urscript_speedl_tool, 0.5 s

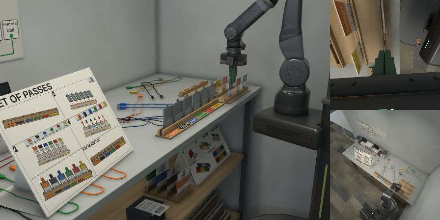R 309 416 1743, 0 100 0, 86 0 -52, 1. Base. Camera 1413, 0 31 95, 100 0 0

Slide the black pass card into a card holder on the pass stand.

speedl(in_tool([-0.140, 0.013, -0.089, -0.01, -0.01, -0.23]), a=5)
rq_move(255)
set_base([0.000, 0.000, 0.000])
